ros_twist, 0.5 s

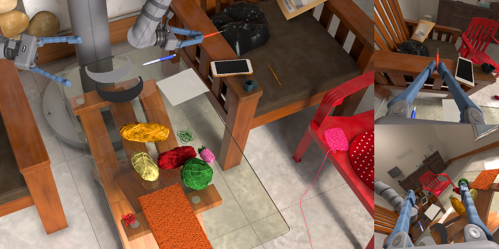R 454 -257 331, 68 73 -7, 66 -65 -39, 124. L 381 265 113, 15 93 -34, 99 -16 0, 6. Camera 1523 -622 1465, -48 37 -80, 56 83 4

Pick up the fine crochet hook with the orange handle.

right_twist: {linear: {x: 0.000, y: 0.000, z: 0.000}, angular: {x: 0.00, y: 0.00, z: 0.00}}
right_gripper: {position: 0.124}
left_twist: {linear: {x: 0.023, y: -0.013, z: 0.038}, angular: {x: 0.00, y: 0.00, z: 0.00}}
left_gripper: {position: 0.000}
